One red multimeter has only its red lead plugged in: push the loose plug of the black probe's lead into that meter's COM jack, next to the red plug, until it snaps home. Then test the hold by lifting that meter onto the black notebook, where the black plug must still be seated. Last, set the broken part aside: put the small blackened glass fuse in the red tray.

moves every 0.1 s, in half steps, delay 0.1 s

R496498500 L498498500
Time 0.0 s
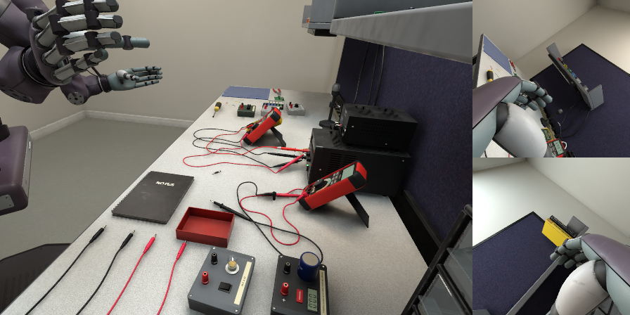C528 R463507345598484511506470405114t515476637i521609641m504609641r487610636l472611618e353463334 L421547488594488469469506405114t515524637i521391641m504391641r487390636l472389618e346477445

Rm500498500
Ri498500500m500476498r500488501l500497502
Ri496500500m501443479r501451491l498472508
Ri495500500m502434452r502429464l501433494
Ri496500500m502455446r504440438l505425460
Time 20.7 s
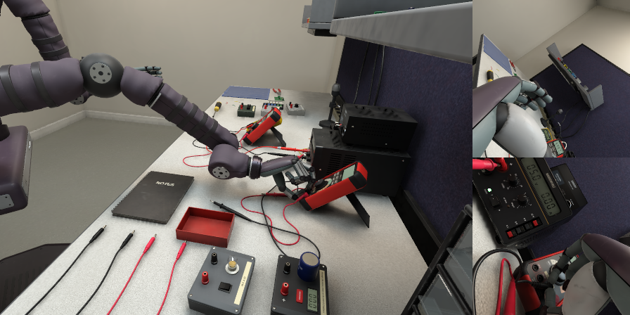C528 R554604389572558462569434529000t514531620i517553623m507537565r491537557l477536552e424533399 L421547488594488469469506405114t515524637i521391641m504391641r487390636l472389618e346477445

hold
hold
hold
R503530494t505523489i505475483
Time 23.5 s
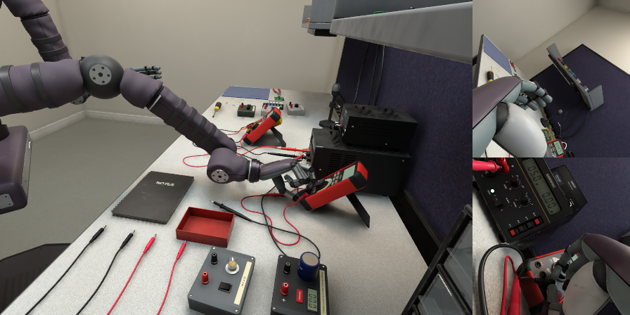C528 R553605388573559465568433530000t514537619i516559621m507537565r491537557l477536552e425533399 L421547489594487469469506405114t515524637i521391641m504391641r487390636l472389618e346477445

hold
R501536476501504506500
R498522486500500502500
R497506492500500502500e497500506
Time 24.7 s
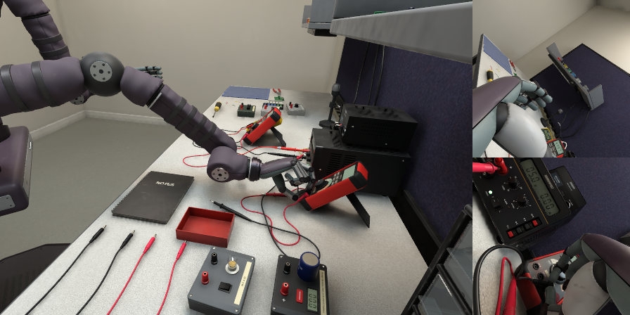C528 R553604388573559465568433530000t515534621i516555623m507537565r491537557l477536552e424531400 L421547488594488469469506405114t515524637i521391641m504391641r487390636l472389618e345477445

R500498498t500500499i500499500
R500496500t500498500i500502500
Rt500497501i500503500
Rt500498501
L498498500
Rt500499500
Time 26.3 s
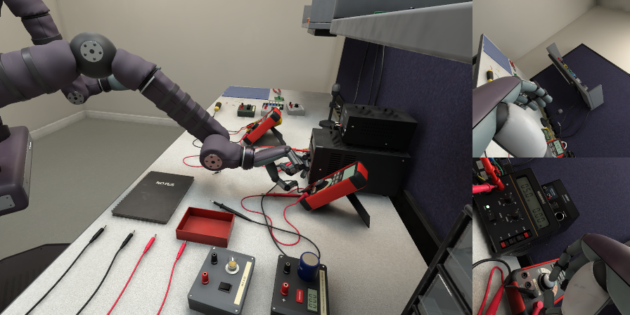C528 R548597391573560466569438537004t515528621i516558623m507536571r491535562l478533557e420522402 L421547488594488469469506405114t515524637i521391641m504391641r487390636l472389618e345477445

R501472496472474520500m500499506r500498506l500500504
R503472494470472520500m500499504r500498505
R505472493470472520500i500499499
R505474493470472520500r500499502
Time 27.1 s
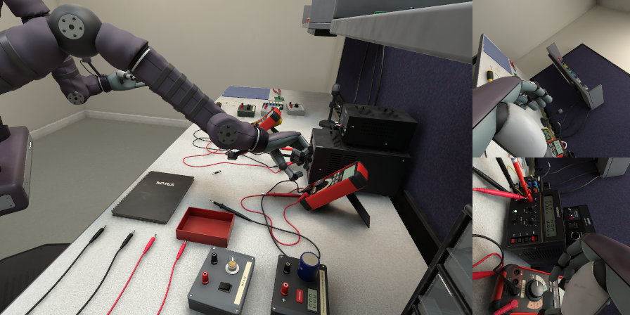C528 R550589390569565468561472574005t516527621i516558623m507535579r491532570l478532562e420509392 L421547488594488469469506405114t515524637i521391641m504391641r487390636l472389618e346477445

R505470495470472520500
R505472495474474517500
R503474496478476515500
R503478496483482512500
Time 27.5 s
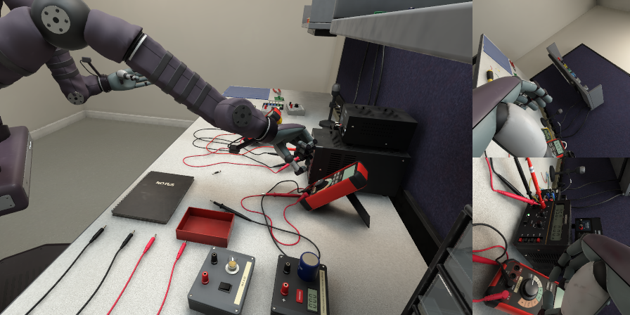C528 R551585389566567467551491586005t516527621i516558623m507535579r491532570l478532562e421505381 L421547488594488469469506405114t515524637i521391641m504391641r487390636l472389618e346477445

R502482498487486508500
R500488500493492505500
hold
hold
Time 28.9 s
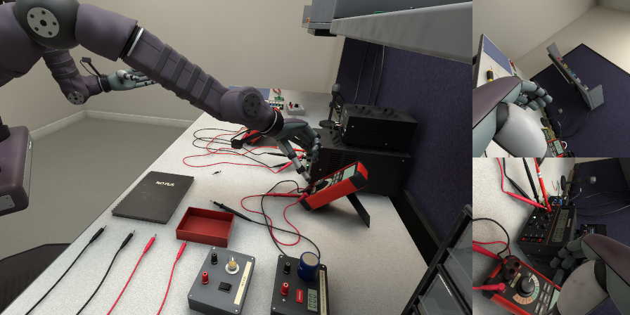C528 R551583389565568468544500590087t518487641i517600641m504577637r488561628l473543613e422503371 L422547488594488469469506405114t515524637i521391641m504391641r487390636l472389618e346477445

Rm500512499r500518499l502531494
Rl503512495
R500500500t500504502i501496500m500496500r500496500l502500499
R512510497t500504501m500495500r500496500
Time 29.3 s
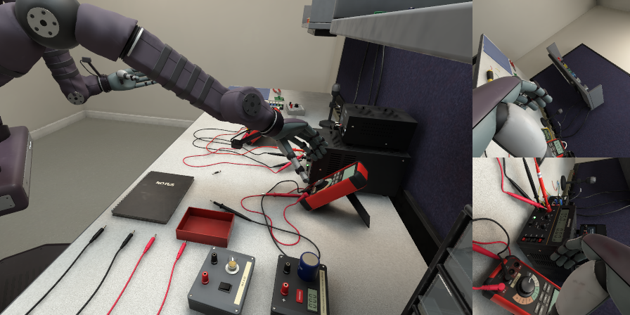C528 R551583389565568468544500590114t515476638i521609641m504608640r488609636l471607620e422503371 L422547488594488469469506405114t515524637i521391641m504391641r487390636l472389618e346477445

R523522493t500504501m500495500r500496500
R533530490t500505501i500496500m500498500r500496500l500499500
R537532491i500496500
R535532494t500503501i500500499m500499500
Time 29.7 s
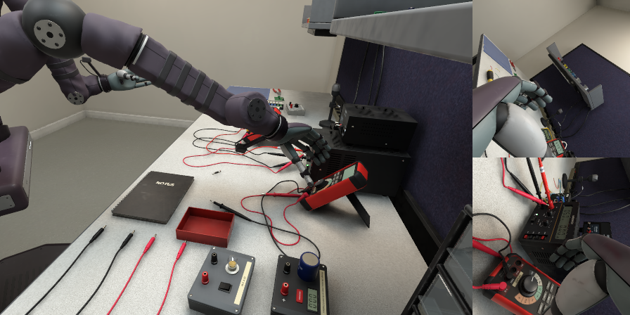C528 R554586388565569467545500590107t515481639i521604641m504602640r488604636l473604621e425508370 L422547488594488469469506405114t515524637i521391641m504391641r487390636l472389618e346477445

R533532494t500511503i500496500m500496500
R532528494t500501501i500499500m500499500
R529526492t500511503i500491501m500496500
R525522493t500495499i500499500m500501500
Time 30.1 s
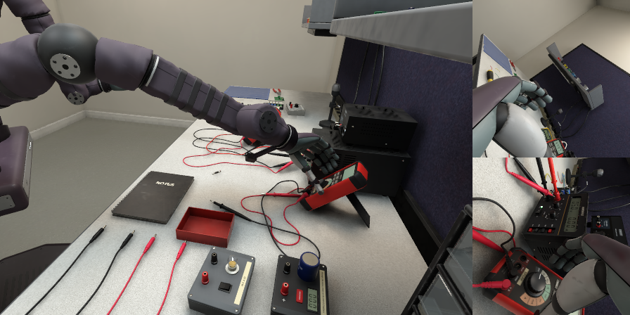C528 R561592387565569467544500590095t515489641i521600641m504599640r488601636l473604621e429519367 L422547488594488469469506405114t515524637i521391641m504391641r487390636l472389618e346477445

R519518494t500492498i500501500m500502500
R509510495t500492497
Rm500501500
hold
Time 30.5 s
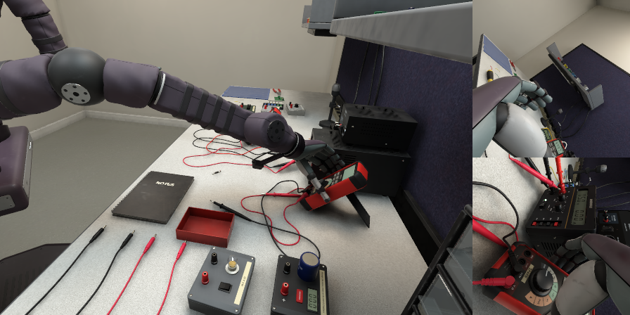C528 R565596386565569467545500590101t515484640i521600641m504600640r488601636l473604621e432527365 L422547488594488469469506405114t515524637i521391641m504391641r487390636l472389618e346477445

hold
hold
Rt500509500i500493500m500491500r500492500l500492500
Rt500513500i500489500m500488500r500489500l500488500
Rt500512500i500489500m500488500r500489500l500489500
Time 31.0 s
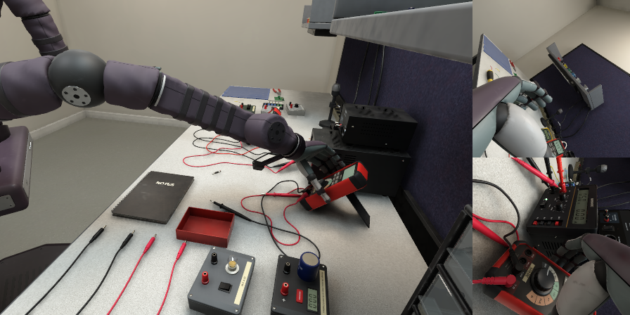C528 R565596386565568468544500590092t515489640i521596641m504596640r488597636l473598621e432527365 L422547488594488469469506405114t515524637i521391641m504391641r487390636l472389618e346477445

Rt500501500i500500499m500499500
Rt500511502i500495500m500497500r500499500
Rt501526500i499488499m500493499r500497500
Rt501539498i499481499m500489499r500496499
Rr500495499
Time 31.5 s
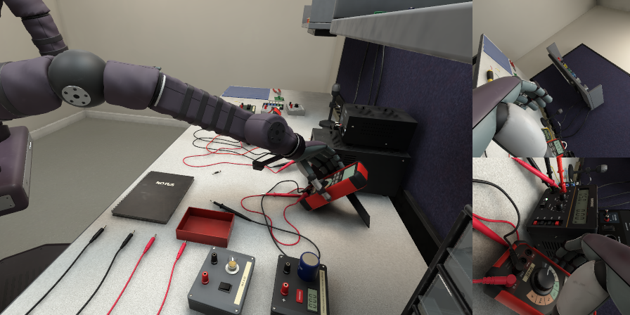C528 R565596385565568467545500590079t515496640i521590640m504591640r488591636l473591621e432527365 L422547488594488469469506405114t515524637i521391641m504391641r487390636l472389618e346477445

Rt501537497i500479498m500487498l500497500
Rr500494500
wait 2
R490472503
R482450502
R470424502
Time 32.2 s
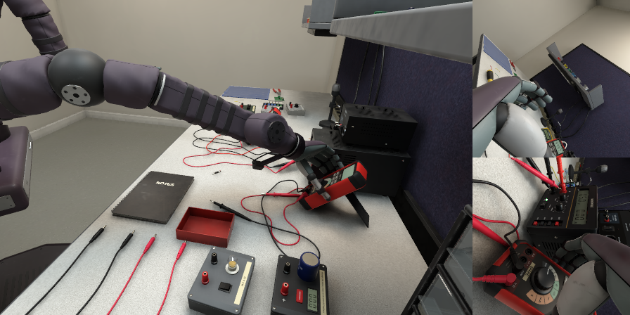C528 R564595386565569468544500590078t517497640i521590641m504590640r488590636l473588621e432527365 L422547488594488469469506405114t515524637i521391641m504391641r487390636l472389618e346477445

R456412502500498498500
R435412508500494500500 L496498500
R412418509500488500500t497535497i499480498r500494500l500498500
R389432512500484500500
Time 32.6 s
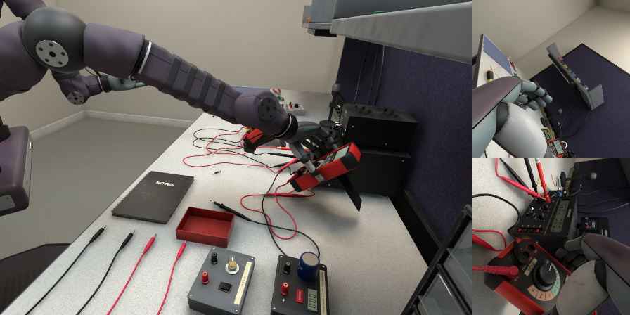C528 R557582387566568469542500591074t518499640i521589641m504588640r488590636l473588621e427512364 L422547488594488469469506405114t515524637i521391641m504391641r487390636l472389618e346477445

R371446514500482500500t496533497m501490499r501494500
R361458515500478502500
R357462516500476502500
R357466514500472502500t496535497l500497500
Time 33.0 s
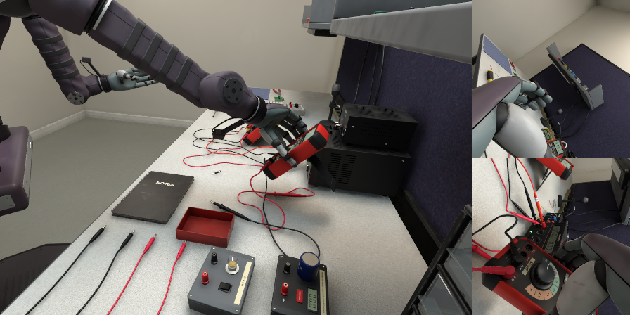C528 R537573389570568477532500595074t517499640i521589641m504588640r488589636l473588621e414491360 L421547488594488469469506405114t515524637i521391641m504391641r487390636l472389618e346477445

R355470514500470502500
R354476512500464500500
R354478510500460500500e421454419
R354484508500456500500
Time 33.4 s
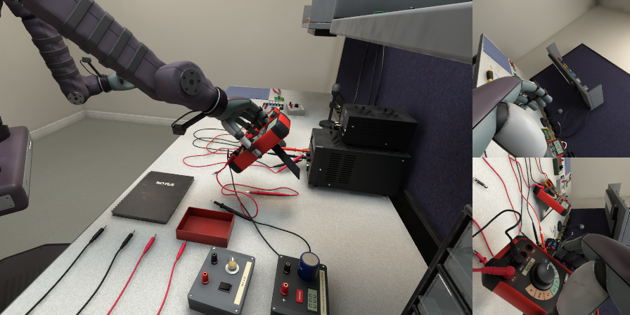C528 R514569391573568489515500599074t517499640i521589641m504588640r488589636l473588621e401479349 L421547488594488469469506405114t515524637i521391641m504391641r487390636l472389618e346477445

R356488510500452502500
R360496508500450502500
R366500505500450502500
R371504500500450502500
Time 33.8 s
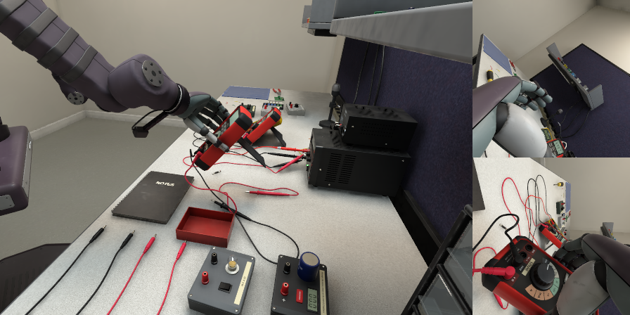C528 R489567393573567511485500599074t516499640i521589641m504588640r488589636l473588620e385471337 L421547488594488469469506405114t515524637i521391641m504391641r487390636l472389618e346477445

R377506499500450502500
R381506497500448502500
R385508496498448502500t496535497
R390516490498450502500
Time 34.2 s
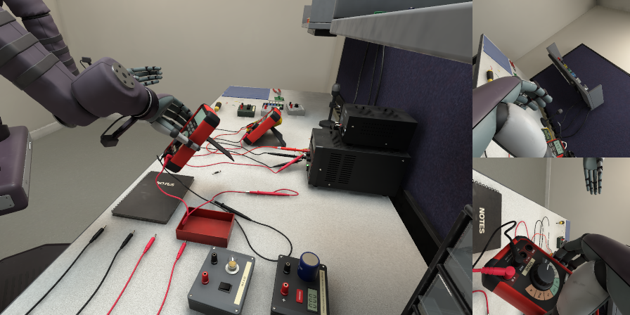C528 R472568394568567529461500592074t516499640i521589641m504588640r488589636l473588620e379469336 L421547488594488469469506405114t515524637i521391641m504391641r487390636l472389618e346477445

R397524485498452502500
R413530481500456502500
R427536477500462502500
R438542473500466502500
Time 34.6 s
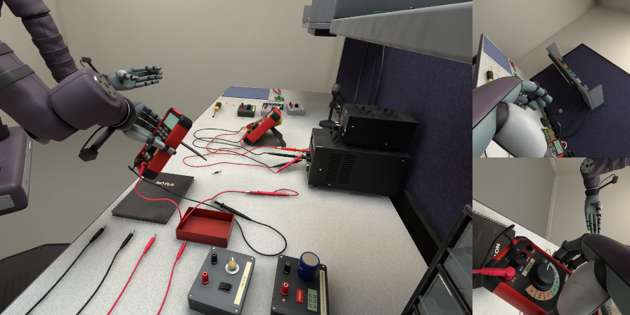C528 R455572393558568545438500579074t516499640i521588641m504588640r488589636l473588620e376468334 L421547488594488469469506405114t515524637i521391641m504391641r487390636l472389618e346477445

R446548471500468502500
R452552468500470502500
R458552467500472500500
R464546470500476500500
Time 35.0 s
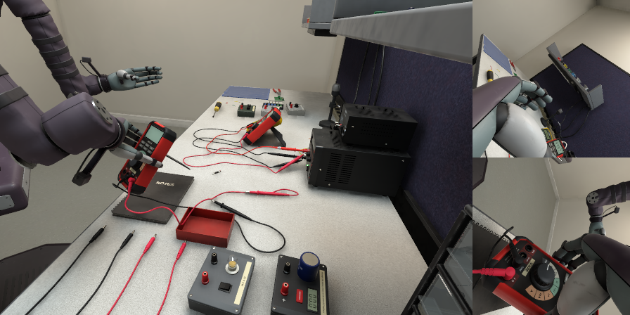C528 R446581388549568555425500566074t515499640i521588641m504588640r488589636l473588620e380471332 L421547488594488469469506405114t515524637i521391641m504391641r487390636l472389618e346477445

R471534477498482500500
R480520486
R489508493
R494500497500498500500
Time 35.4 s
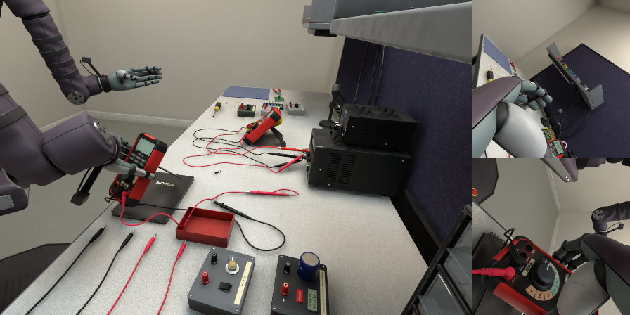C528 R442587385543568559419500559074t515499640i521588641m504588640r488589636l473588620e385474330 L421547488594488469469506405114t515524637i521391641m504391641r487390636l472389618e346477445

hold
R498496500
hold
R500498502500496502500
R502500504498488502500
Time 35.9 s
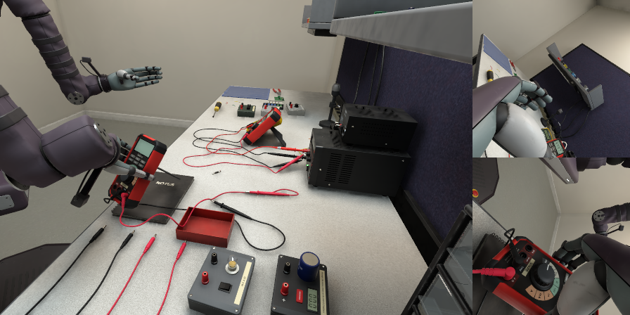C528 R442587385543568560419500558074t515499640i521588641m504588640r488589636l473588620e386474330 L421547488594488469469506405114t515524637i521391641m504391641r487390636l472389618e346477445

R507504505496478500500t496535497l501496501
R511510509496468500500
R511512511496464500500
R511514511496466500500
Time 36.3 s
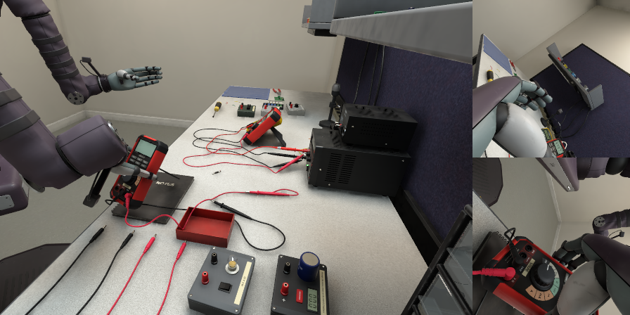C528 R443588386536569563413500550074t515499640i521588641m504588640r488589636l473589621e390476330 L421547488594488469469506405114t515524637i521391641m504391641r487390636l472389618e346477445

R509514507496474500500l500497500
R505514505
R502512504498492500500
hold
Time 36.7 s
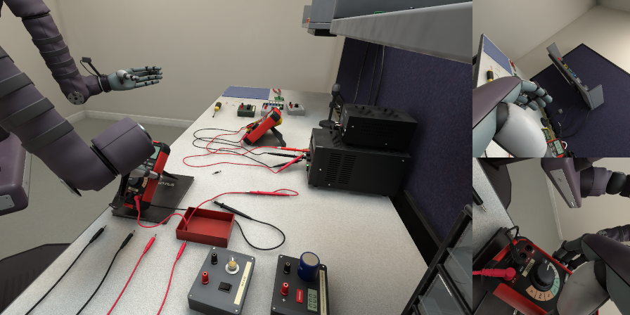C528 R444592387525571567406500534074t515499640i521588641m504588640r488589636l473589621e397482331 L422547488594488469469506405114t515524637i521391641m504391641r487390636l472389618e346477445

hold
R498498500
hold
hold
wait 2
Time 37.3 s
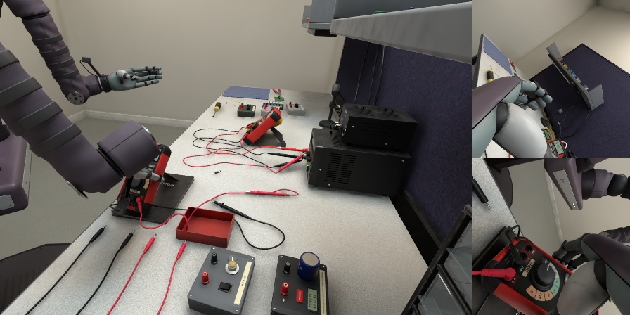C528 R444593388524571567406500533074t515499640i521588641m504588640r488589636l473589621e398482331 L421547488594488469469506405114t515524637i521391641m504391641r487390636l472389618e346477445

R496500500t498518500i499491500m500495500r500497500l500498500
Rt501500500i500500501m500499500r500500501l500500501
R498502500t500498500i500502500m500502500r500502500l500502500
Rt500496500i500504500m500504500r500504500l500503500
Rt500490500i500510499m500511500r500511499l500513499
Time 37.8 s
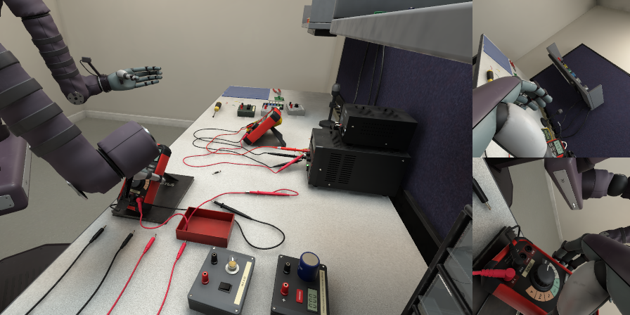C528 R444593388524571567406500533079t515496640i521590641m504589640r488590637l473590621e398482331 L421547488594488469469506405114t515524637i521391641m504391641r487390636l472389618e346477445

Rt500485499i500515499m500514500r500513499l500518499
Rt500489500i500510500l500512500
R496496499t500494499i500504500m500505500
R493480493m500501500
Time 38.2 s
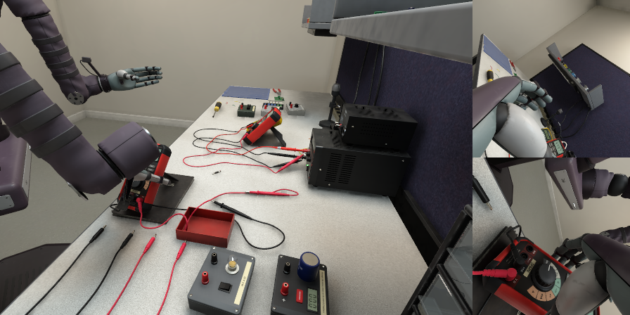C528 R444593388524571567406500533107t515481639i521604641m504603640r488603636l472607620e399482331 L421547488594488469469506405114t515524637i521391641m504391641r487390636l472389618e346477445

R490462483
R489440475
R486426469
R486416466
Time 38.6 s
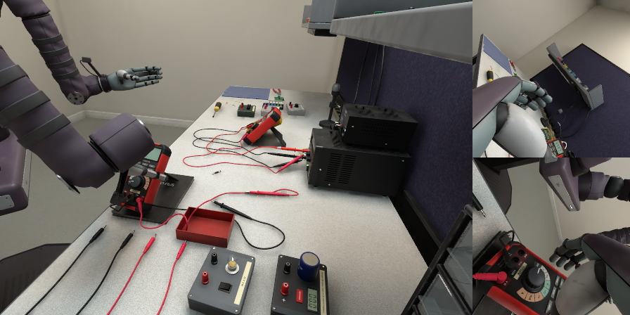C528 R443587385524571566406500533108t515480639i521603641m504604641r488604636l473606621e395480331 L421547488594488469469506405114t515524637i521391641m504391641r487390636l472389618e346477445

R486412466
R486426469
R489444479
R493468489
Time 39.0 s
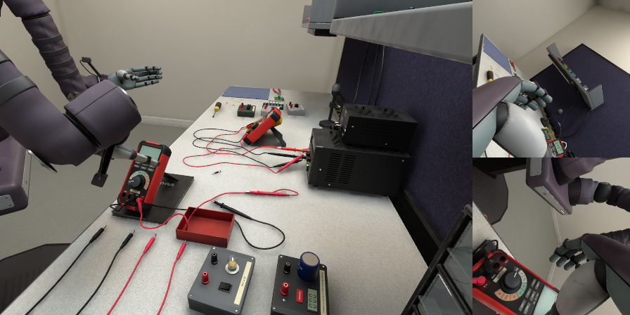C528 R441574379524571566406501534108t515480639i521603641m504604641r488604636l473606621e385473331 L421547488594488469469506405114t515524637i521391641m504391641r487390636l472389618e346477445

hold
hold
R498496500
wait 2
Ri499500500m500499500
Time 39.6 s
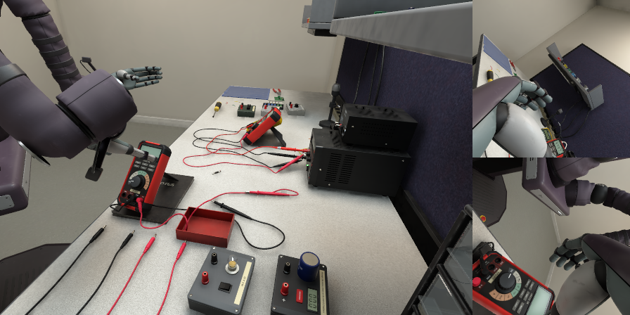C528 R441571378524571567406500533108t515480639i521603641m504604641r488604636l473606621e383472332 L421547488594488469469506405114t515524637i521391641m504391641r487390636l472389618e346477445

Rt500499500i498502500m500485499r500491500l500498501
Rt500497499i496504500m500452482r500462493l499474506
Rt500496499i495505500m502439456r502433462l501438493
Rt500496499i496504500m503451449r503443443l504428460
Rm502480465r503470446l505457440
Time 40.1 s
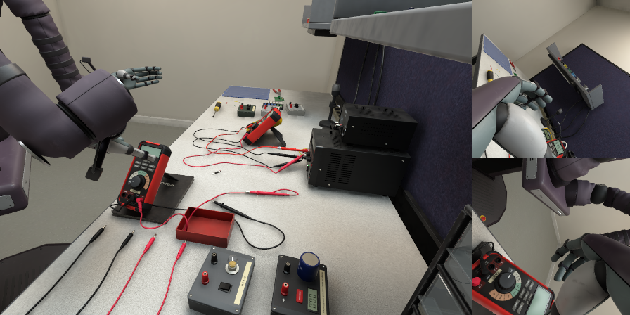C528 R441571378524571567406500533089t515478638i517608641m504556621r488561625l472575626e383472332 L421547488594488469469506405114t515524637i521391641m504391641r487390636l472389618e346477445

Rl504488452
Rm500499492r501499489l502503478
Rm500499493
R503490508498502502500t500510503i500488500
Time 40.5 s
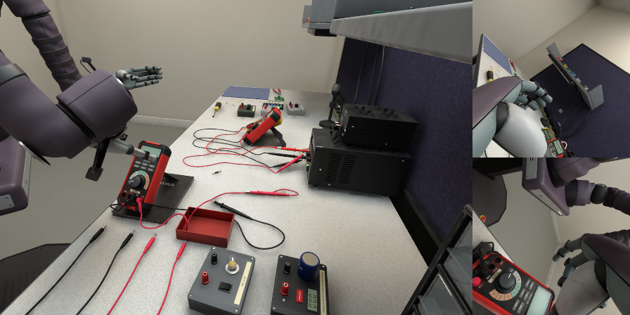C528 R441571378524571567406500533082t515475637i515610641m506535583r491532571l478531564e383472332 L421547488594488469469506405114t515524637i521391641m504391641r487390636l472389618e346477445

R517478522493506505500t500511502l500500499
R536460544485512510500t501514502i500489500
R554444564478520515500t501511501i500489500
R569438580474524519500t500507500i500488500
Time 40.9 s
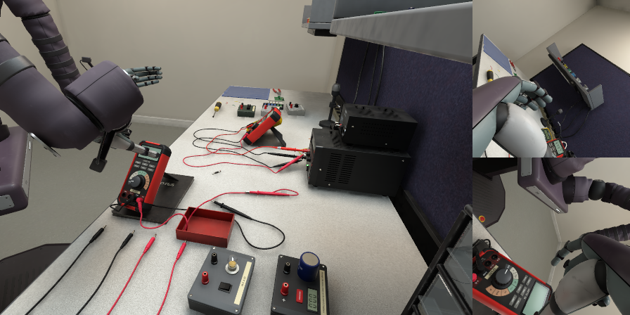C528 R444569381524574563407499536066t515485639i515598641m506535580r492532570l478532563e383472333 L421547488594488469469506405114t515524637i521391641m504391641r487390636l472389618e346477445

R576442591472528522500i500489497
R583456596470528522500t500504498i500488489e562526525
R585470600469530522500t500508496i500487482
R585486600469530524500t500512490i500489486
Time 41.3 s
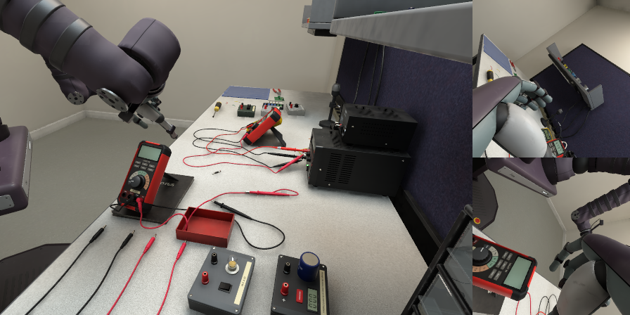C528 R456561394522585547413495549049t515494640i515582637m506535580r492532570l478532563e389473337 L421547488594488469469506405114t515524637i521391641m504391641r487390636l472389618e346477445

R585500600469530524500t500511485i500490493
R585516600470530522500t500509486i501489499
R585530598470530522500t500512491i501488500e592568603
R580548593470528522500t500510496i501493500e584572626
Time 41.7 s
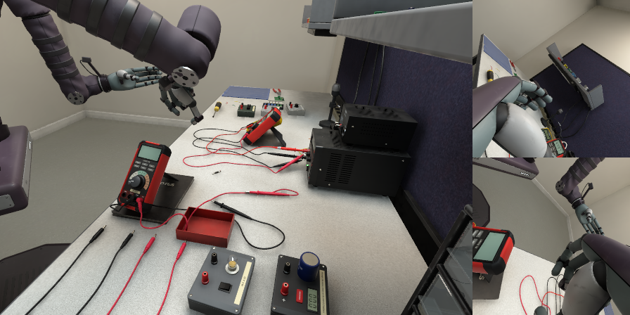C528 R471561409515595528423494564027t516509625i515567623m506535580r492532570l478532563e404482345 L421547488594488469469506405114t515524637i521391641m504391641r487390636l472389618e346477445

R573564588470526520500t500510499i500495500e574580640
R562578575474522515500t501510500i500497500e561584629
R547586557479518511500e546580607
R533590538485514508500t500499500i500497499e536574576
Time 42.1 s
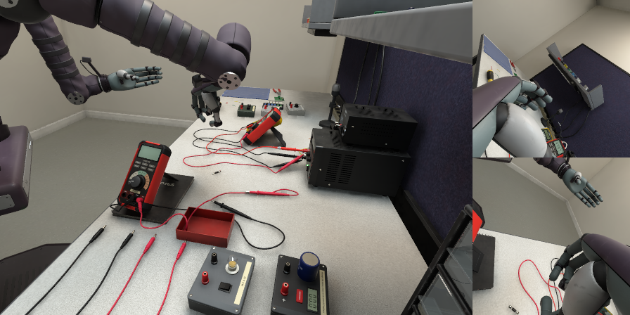C528 R484572424505600508436497577008t516523622i516559623m506534579r492532570l478532563e419498370 L422547488594488469469506405114t515524637i521391641m504391641r487390636l472389618e346477445

R521594526491510505500t500502498i502490495m500501498r500501498l500501498
R514596518492506503500t500501500i500499500m500501501r500501500l500500501
R512596513494506503500t501504500r500500501l500500501
R509586509496504502500i499504502
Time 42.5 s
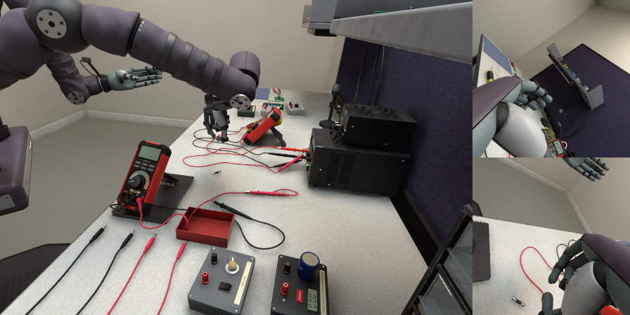C528 R488586428501600502440499580003t516525621i517553621m506535578r492532569l478532562e423507377 L421547488594488469469506405114t515524637i521391641m504391641r487390636l472389618e346477445

R507570505498504502500t500501500
R502546504498502500500
hold
hold
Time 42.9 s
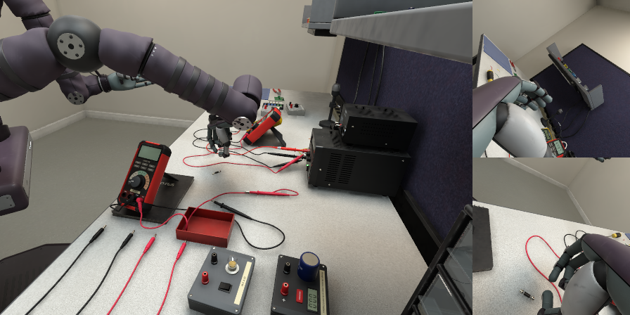C528 R489599429500600500442500581004t516527621i516557623m506535580r492532570l478532563e426515379 L421547488594488469469506405114t515524637i521391641m504391641r487390636l472389618e346477445

hold
hold
R496514500
R494532499
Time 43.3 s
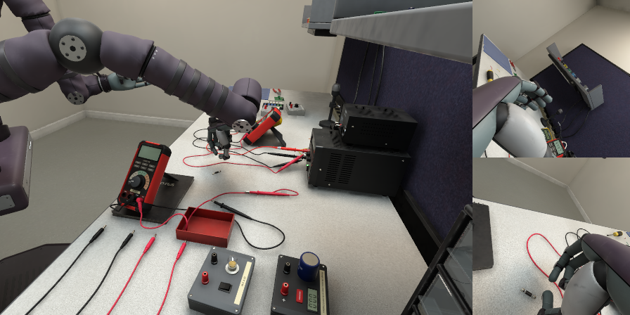C528 R490600429500600500442500581004t516527621i516557623m506535580r492532570l478532563e426515380 L421547488594488469469506405114t515524637i521391641m504391641r487390636l472389618e346477445

R490550499500498500500
R490556499
R492550499
R494538499
